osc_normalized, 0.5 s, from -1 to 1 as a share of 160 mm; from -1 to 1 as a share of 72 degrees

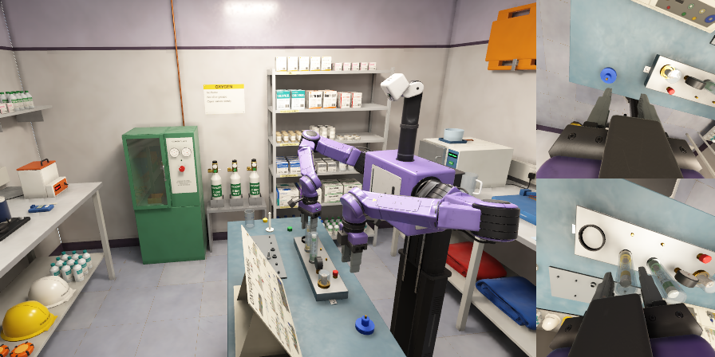R 399 -113 151, 0 0 -100, -36 93 0, 45. L 400 260 213, 1 0 -100, 0 -100 0, 48. Base. Camera 850 1047 792, -22 -92 -32, -97 23 -1

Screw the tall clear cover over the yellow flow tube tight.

[0.000, -0.001, -0.003, 0.000, 0.000, -0.089, 1.00, 0.000, 0.000, 0.000, 0.000, 0.000, 0.000, -0.02, 0.000, 0.000, 0.000]
